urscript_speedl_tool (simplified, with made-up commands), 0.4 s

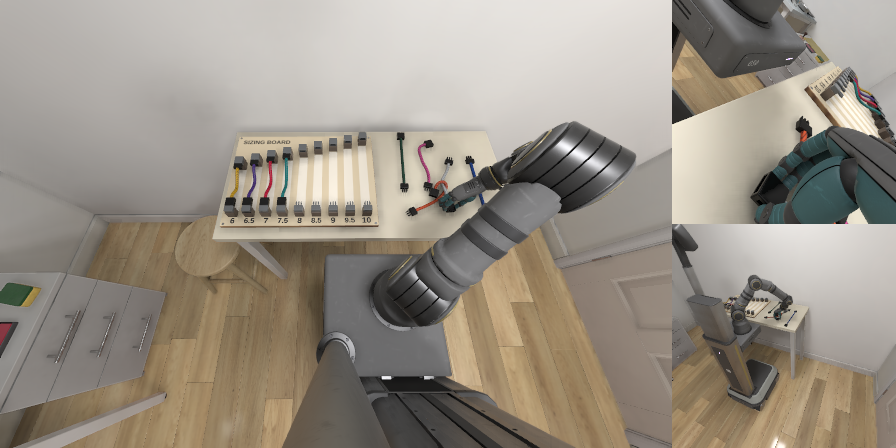R 351 602 329, 0 100 0, -99 0 -11, 23, tips 12 21 105, 18 57 105, 3 57 106. Base. Head 0 66. Camera 1415, 0 91 41, 100 0 0

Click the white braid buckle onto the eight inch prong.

speedl(in_tool([0.000, 0.000, 0.000, 0.00, 0.00, 0.00]), a=5)
rq_move(236)
set_thumb([0.005, 0.048, -0.016])
set_index([0.000, -0.027, -0.010])
set_middle([0.000, -0.016, -0.006])
set_base([0.000, 0.000, 0.000])
set_head([0.00, 0.00])
